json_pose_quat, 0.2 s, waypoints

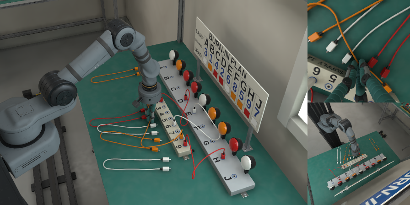R 594 -71 815, 0 0 -100, -73 69 0, 7. Base. Camera -146 -888 1945, 50 54 -68, 72 -69 -2
{"arm": {"position": [0.594, -0.071, 0.815], "rotation": [0.001, -0.395, 0.919, -0.002], "gripper": 0.007}, "base": [0.000, 0.000, 0.000]}

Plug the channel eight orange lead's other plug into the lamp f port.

{"arm": {"position": [0.596, -0.069, 0.833], "rotation": [0.002, -0.395, 0.919, -0.002], "gripper": 0.008}}
